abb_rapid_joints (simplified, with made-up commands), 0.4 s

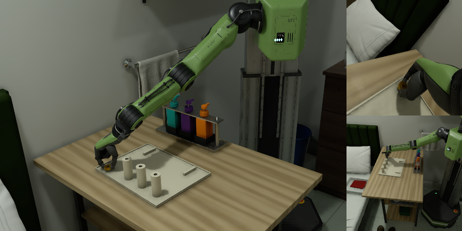R joints 32 44 39 -72 80, 434 -680 790, 0 0 -100, -25 -97 0, 10, tips 15 30 124, 16 65 125, 6 44 66, -10 41 58. Torso joints 696. Base. Camera 1647 -357 1505, -92 -6 -40, -4 100 -5
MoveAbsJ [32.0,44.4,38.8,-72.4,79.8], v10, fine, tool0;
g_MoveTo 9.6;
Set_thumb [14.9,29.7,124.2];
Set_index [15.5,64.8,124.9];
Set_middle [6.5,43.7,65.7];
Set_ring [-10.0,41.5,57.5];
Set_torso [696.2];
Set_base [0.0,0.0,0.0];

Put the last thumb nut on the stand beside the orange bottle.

MoveAbsJ [31.8,44.4,39.2,-72.6,79.9], v150, fine, tool0;
g_MoveTo 0.0;
Set_thumb [17.1,50.0,117.8];
Set_index [18.5,45.0,118.1];
Set_middle [6.5,44.2,63.1];
Set_ring [-10.0,42.8,55.7];
Set_torso [740.7];
